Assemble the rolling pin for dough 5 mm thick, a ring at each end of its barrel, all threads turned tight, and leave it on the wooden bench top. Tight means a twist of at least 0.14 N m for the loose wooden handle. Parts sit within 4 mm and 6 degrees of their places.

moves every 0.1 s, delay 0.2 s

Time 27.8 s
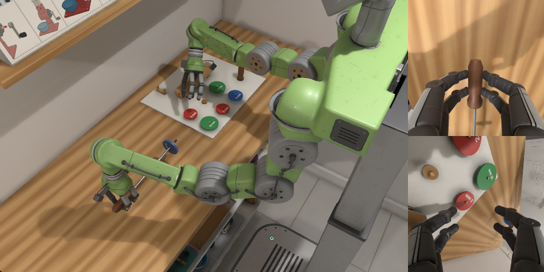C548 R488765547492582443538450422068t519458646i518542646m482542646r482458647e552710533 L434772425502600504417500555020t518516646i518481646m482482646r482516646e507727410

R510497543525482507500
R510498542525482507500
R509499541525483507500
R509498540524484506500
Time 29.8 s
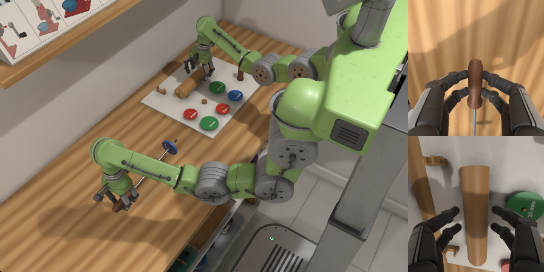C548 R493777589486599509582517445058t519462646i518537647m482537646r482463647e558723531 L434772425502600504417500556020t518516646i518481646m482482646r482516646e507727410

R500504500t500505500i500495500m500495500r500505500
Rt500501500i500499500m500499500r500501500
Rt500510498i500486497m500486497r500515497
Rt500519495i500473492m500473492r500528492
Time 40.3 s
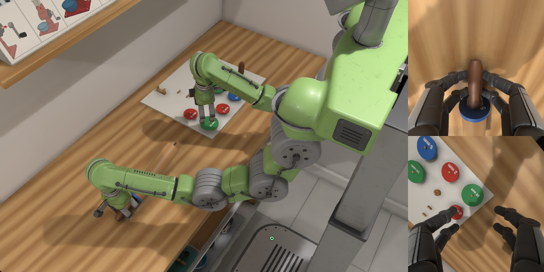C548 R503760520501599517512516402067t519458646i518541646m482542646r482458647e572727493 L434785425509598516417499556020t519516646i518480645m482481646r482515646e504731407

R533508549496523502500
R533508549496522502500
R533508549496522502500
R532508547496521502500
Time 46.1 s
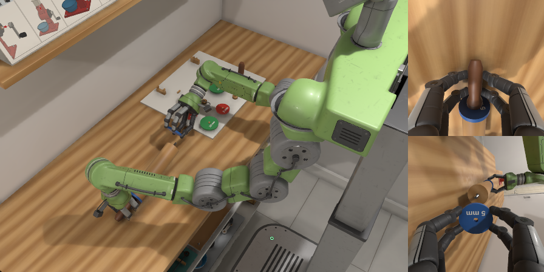C548 R474767495451546426461413472046t520469646i518531646m482531646r482469646e572732504 L434785425509598516417499556020t518516646i518480645m482481646r482515646e504731407

R506503484i501467488m501467488r501534488
R503503487i501467488m501467488r501534488
R500502491i501467488m501467488r501534488
R498501494i501467488m501467488r501534488
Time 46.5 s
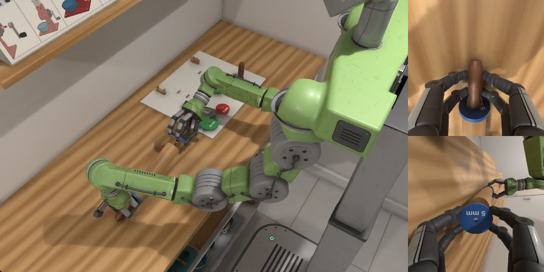C548 R477768489451546426461412472046t520469646i518531646m482531646r482469646e576734500 L434785425509598516417499556020t518516646i518480645m482481646r482515646e504731408

R498501496i501467488m501467488r501534488
Ri501467488m502467488r502534488
Ri502467488m502467488r502534488 Lm500533483
Ri502467487m502467488r502534488
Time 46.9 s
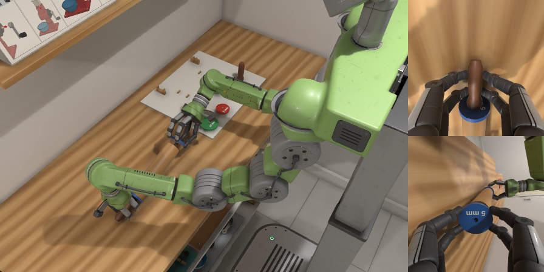C548 R476768487451546426461412472046t520469646i518531646m482531646r482469646e576734500 L434785425509598516417499556020t518516646i518480645m482481646r482515646e504731408

Ri502467487m502467488r502534488
R500500499500501500500i502467488m502467488r502534488
R500501498i502467488m502467488r502534488
R499501498i502467488m502467488r502534488
R499502498499500501500i502467487m502467488r502534488
R499502498495500503500i502467487m502467488r502534488
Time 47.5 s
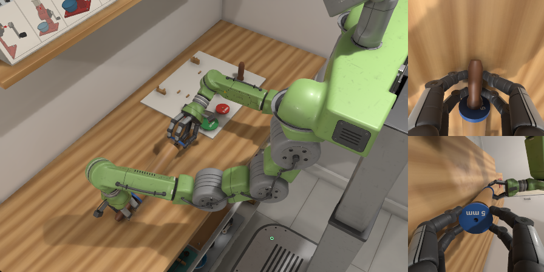C548 R476769486450546426460412472046t520469646i518531646m482531646r482469646e577735499 L434785425509598516417499556020t518516646i518480645m482481646r482515646e504731408

R499502498492500505500i502467488m502467488r502534488
R498503498490500506500i502467488m502467488r502534488
R498502498491500507500i502467487m502467488r502533488
R499501498495500504500t498523492i502467487m502467488r502533488
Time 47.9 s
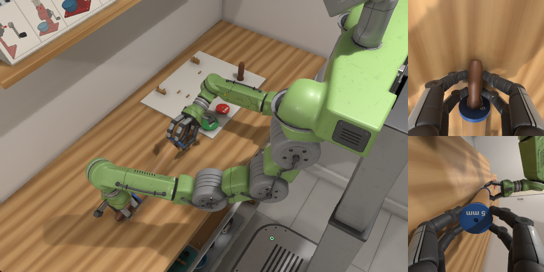C548 R475769485448534422466408482046t520469646i518531646m482531646r482469646e576736500 L434785425509598516417499556020t518516646i518480645m482481646r482515646e504731408

R500500499498500501500i502467487m502467488r502534488
Ri502467488m502467488r502534488
Ri502467488m502467488r502533488
R500500499i502467488m502467488r502533488
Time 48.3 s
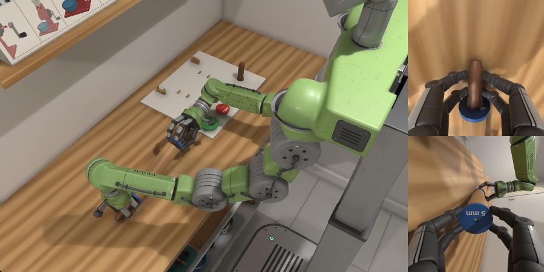C548 R475769485446528420470406487046t519469646i518531646m482531646r482469646e576737501 L434785425509598516417499556020t518516646i518480645m482481646r482515646e504731407

R499501498499500501500i502467488m502467488r502533488
R498502496498500502500t499518495i502474492m502474492r502526492
R497502495497500502500t500506498i501491498m501491498r501509498
R497501495497500502500t500499500i500501500m500501500r500499500
R497501495497500502500t500499500i500501500m500501500r500499500
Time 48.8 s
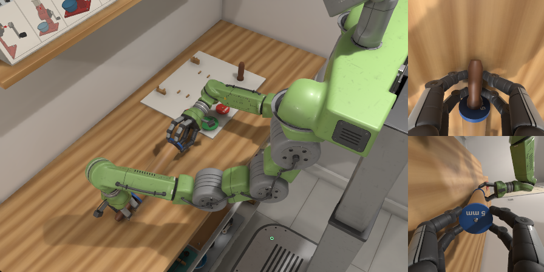C548 R474770484446526420472405489046t519469646i518531646m482531646r482468646e575737501 L434785425509598516417499556020t518516646i518480645m482481646r482515646e504731408

R497502496t500499500i500501500m500501500r500499500
R499502498499500501500t500498500i500502500m500502500r500499500
R500500499t500495500i500505500m500505500r500495500
Rt499491500i500509500m500510500r500491500
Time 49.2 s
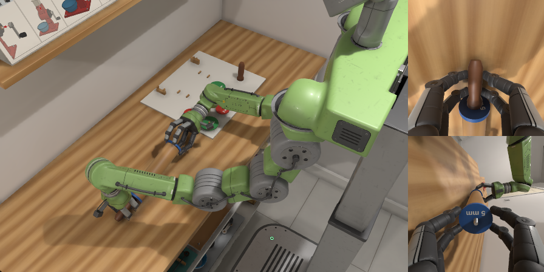C548 R473771482446522419474404492051t519466646i518534646m482534646r482466646e574738501 L434785425509598516417499556020t518516646i518480645m482481646r482515646e504731408

Rt499493500i500509500r500492500
Ri500505500m500505500r500496500
R501499502m500501500
R506497509 L503507500
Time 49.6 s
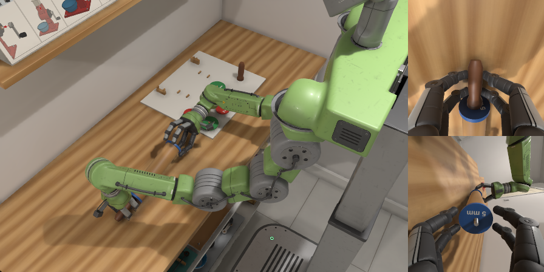C548 R473771482445521419474404492068t518458646i518542646m482542646r482458646e574738501 L434785425509598516417499556020t518516646i518480645m482481646r482515646e504731408

R512495517501500499500
R517494526504499497500
R521494534507499496500t500503500i500496500m500496500r500503500 L503508500
R523492541510499495500t500509500i500491500m500491500r500509500
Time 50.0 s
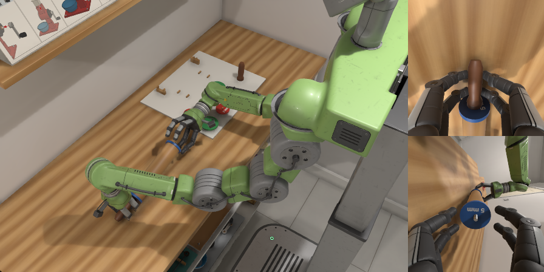C548 R477769487446523419473404491069t518458646i518542646m482542646r482458646e577737502 L434785425509598516417499556020t518516646i518480645m482481646r482515646e504731408

R525492546512498493500t500512500i500488500m500488500r500512500
R526492549514498491500t500503500i500496500m500496500r500504500
R526492549516498491500t500510498i500484497m500484497r500516497 L503509500
R527492550517497490500t500503500i500497500m500497500r500503500
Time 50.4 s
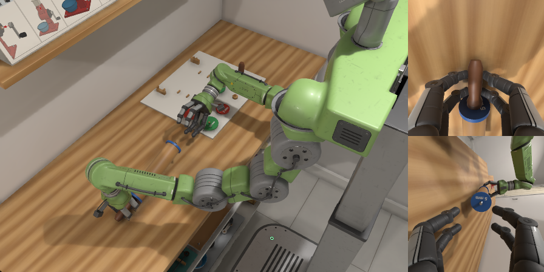C548 R487766506450540423465409476051t518467646i518534646m482534646r482467646e579733508 L434785425509598516417499556020t518516646i518480645m482481646r482515646e504731408

R527492550516497490500t500506500i500492499m500492499r500508499 Li500532485r500470484
R526492550516498490500t500513497i500482495m500482495r500518495
R526492549517498491500t500499501i500502501m500502501r500498501
R526492549517497491500
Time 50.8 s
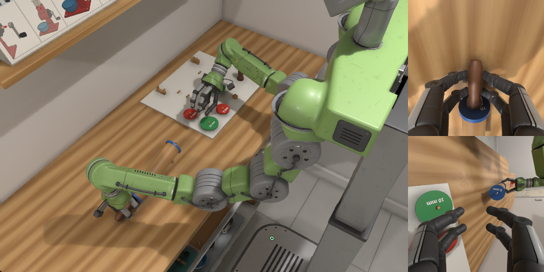C548 R499764528459563434455423454038t518472646i518526645m482526645r482474646e578726515 L434785425509598516417499556020t518516646i518480645m482481646r482515645e504732408

R526491549517498490500
R526491550517498490500
R526492549517498490500e497478516
R526492549516498490500e498476515 Le501499500
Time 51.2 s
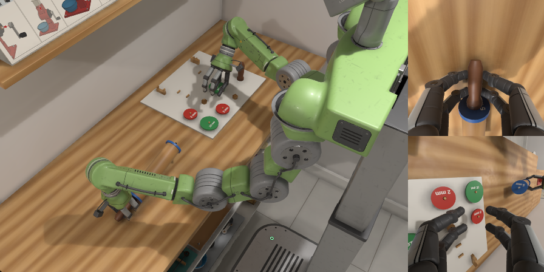C548 R511761550470582451447443437041t518471647i518528646m482528646r482473647e577719522 L434785425509598515417499556020t518516646i518480645m482481646r482515645e504732408

R527492549517498490500e498482514
R526494548517498491500e498489513
R526493548517498491500e498492514
R525493546516498491500
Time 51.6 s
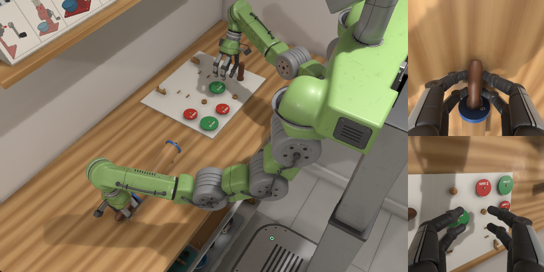C548 R523758573483595472443468424042t518471647i518529646m482529646r482472647e577711529 L434785425509598515417499556020t518516646i518480645m482481646r482515645e504731408

R523493543515498491500
R518494536513498493500
R514495527510499494500
R508497514506499497500
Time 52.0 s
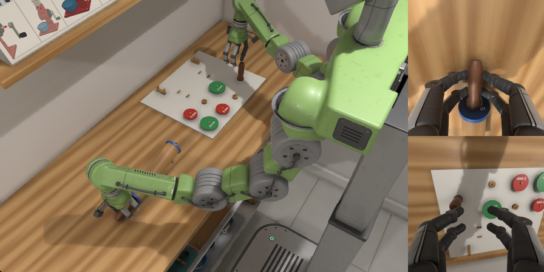C548 R534755593496600493443492418042t518471647i518529646m482529646r482472647e576710534 L434785425509598515417499556020t518516646i518480645m482481646r482515645e504731407

R502499503503500499500
hold
hold
R499499499
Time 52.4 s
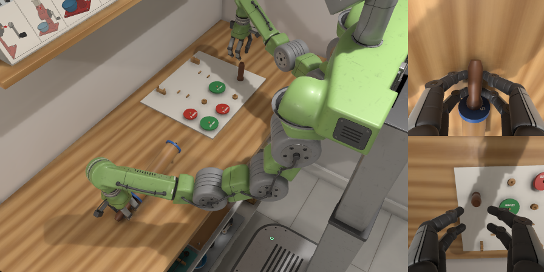C548 R537755599500600500443500418042t518471647i518529646m482529646r482472647e576711535 L434785425509598515417499556020t518516646i518480645m482481646r482515645e504731407

hold
R499499499
R498499499
hold
hold
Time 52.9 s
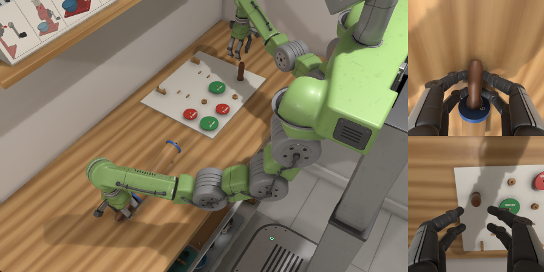C548 R537754599500600500443500418042t518471647i518529646m482529646r482472647e576711535 L434785425509598515417499556020t518516646i518480645m482481646r482515645e504731407

R500501499t500501500r500501500
R500509499t500502500i500498500m500498500r500503500
R500517499t500508498i500489497m500489497r500512497
R500522499t500502500i500498500m500498500r500502500
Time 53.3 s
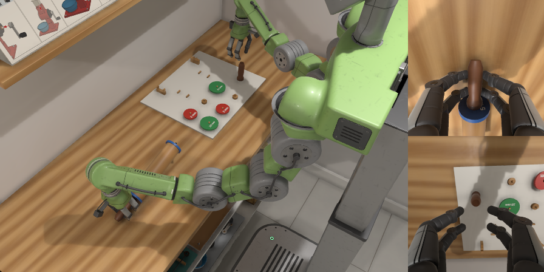C548 R537756599500600500443500418041t518472647i518529646m482529646r482472647e576712535 L434785425509598515417499556020t518516646i518480645m482481646r482515645e504731408

R499524498t500508498i500489497m500489497r500510497
R499522498t500498501i500503502m500503502r500496502
R500518499t500501500i500500501m500500501r500500501
R500514499t500503501i500499502m500499502r500501502
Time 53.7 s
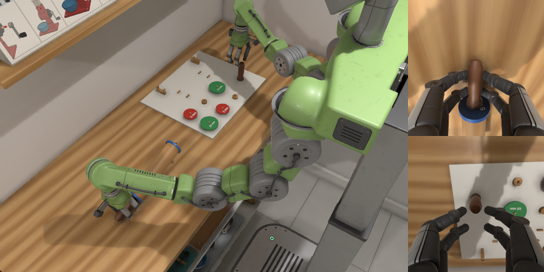C548 R537766599500600500443500418026t518478646i518520645m482520645r482480645e576717534 L434785425509598515417499556020t518516646i518480645m482481646r482515645e504731407

R499510499t500504500r500504500
R499505499t500504500i500495500m500495500r500505500
Rt501500500i500495500m500495500r500505500
Ri500499500m500495500r500505500
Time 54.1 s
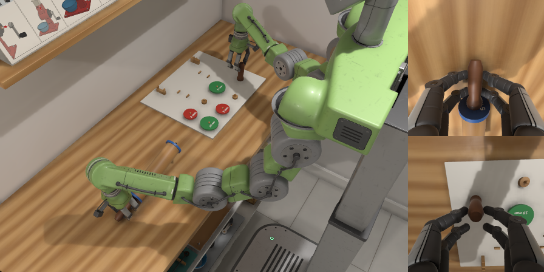C548 R537771599500600500443500418025t518479646i518521647m482520647r482481647e577719534 L434785425509598515417499556020t518516646i518480645m482481646r482515645e504731407

Rm500495500r500505500
Ri500501499m500495500r500505500
Rm500495500r500505500
Rm500495500r500505500
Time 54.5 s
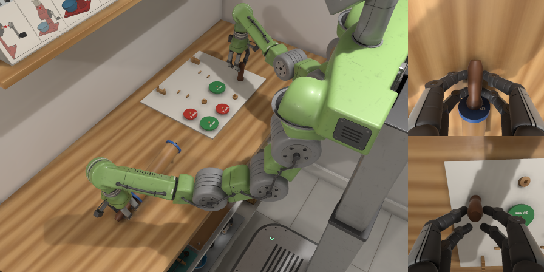C548 R537771599500600500443500418026t519479647i518520647m482514647r482487647e577719534 L434785425509598515417499556020t518516646i518480645m482481646r482515645e504731407

Rm500495500r500505500
Rm500495500r500505500
Rm500494500r500505500
Rt499505499i500493498m500493497r500507497
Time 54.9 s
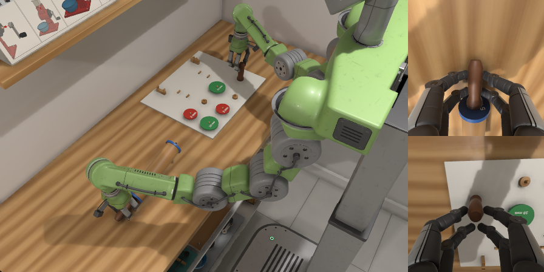C548 R537771599500600500443500418026t519479647i518521646m482509647r482492647e577719533 L434785425509598515417499556020t518516646i518480645m482481646r482515645e504731407

Rt499515495i500480493m500481490r500519490
Rt500523491i500469486m500471481r500529481
Rt500524489i500467483m500469479r500531479
hold
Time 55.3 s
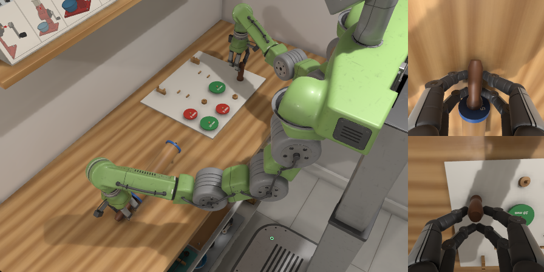C548 R537771599500600500443500418021t518481646i518519646m482505646r482495646e577719533 L434785425509598515417499556020t518516646i518480645m482481646r482515645e504731407

hold
R500493498t500520491i500470486m500473483r500527483
R498486496499500500500t500514495i500479492m500481490r500519490
R494482490495500502500t500510496i500484495m500486493r500514493
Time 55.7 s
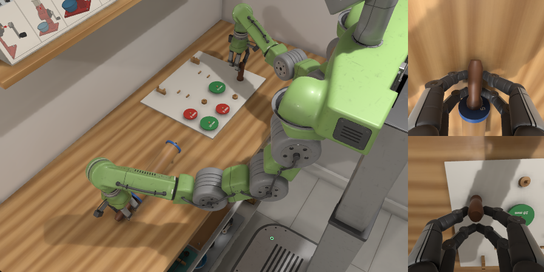C548 R537770598500600500443500418020t518482646i518518646m482505645r482495645e577719533 L434785425509598515417499556020t518516646i518480645m482481646r482515645e504731407

R489482481492501505500
R483485470487502507500t500512495i500480492m500482491r500518491
R478489461483502509500t500515494i499476490m500479488r500521488
R475493456480502511500t500517493i499473488m500476486r500524486
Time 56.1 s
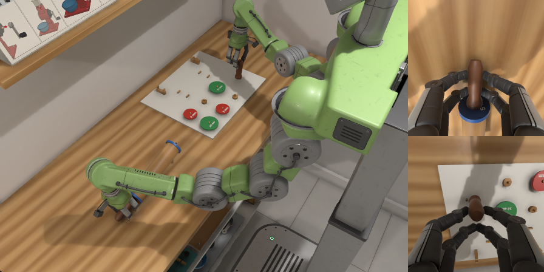C548 R532763590493599489443487419021t518482646i518519646m482505646r482495646e577713533 L434785425509598515417499556020t518516646i518480645m482481646r482515645e504731407

R473497452478502512500t500520492i499471486m500473484r500527484
R472498450478502512500t500522490i499468484m500471481r500530481
R471499449478503512500t500523490i499467483m500469480r500531480e501503492
R471501449478503512500i499467483
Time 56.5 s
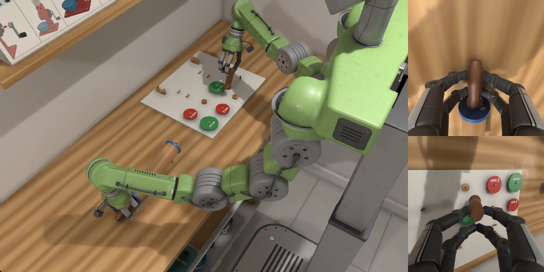C548 R520760570476589461445454430021t518482646i518519646m482505646r482495646e577709530 L434785425509598515417499556020t518516646i518480645m482481646r482515645e504731408

R471503449479502512500i499467482
R471504449480502511500
R471506449481502511500
R471507449481502511500
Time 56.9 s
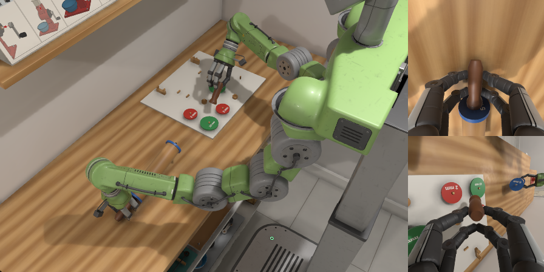C548 R507761547461568438453427450020t518482646i518518646m482505646r482496646e577714524 L434785425509598515417499556020t518516646i518480645m482481646r482515645e504731408

R471507448481503510500
R471508448482503510500i499467483
R472508450483502510500
R475507456485502509500
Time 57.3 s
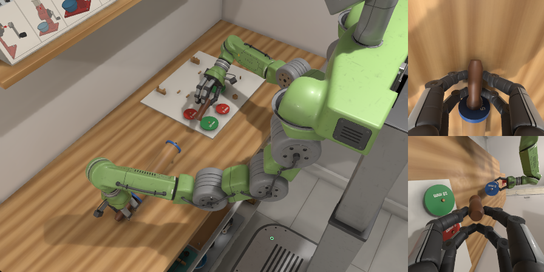C548 R494763525450542424464410474020t518482646i518518646m482505646r482496646e577721517 L434785425509598515417499556020t518516646i518480645m482481646r482515645e504731408

R478507463488502507500i499467483
R482506471492502504500i499467483
R487505478496501502500i499467483
R491504484i498467483
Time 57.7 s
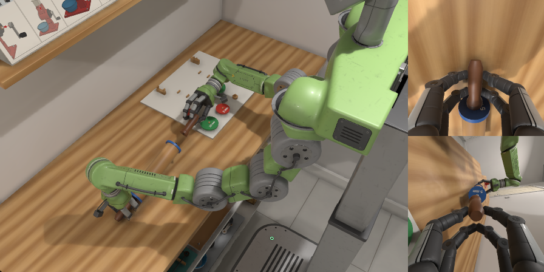C548 R485765508445523419473404491020t518482646i518518646m482505646r482496646e575727512 L434785425509598515417499556020t518516646i518480645m482481646r482515645e504731408

R493503489t500520491i498470485m500473483r500527483
Rt500513495i498479492m500481490r500519490
Rt500510496i498484494m500486493r500514493
Ri498484494
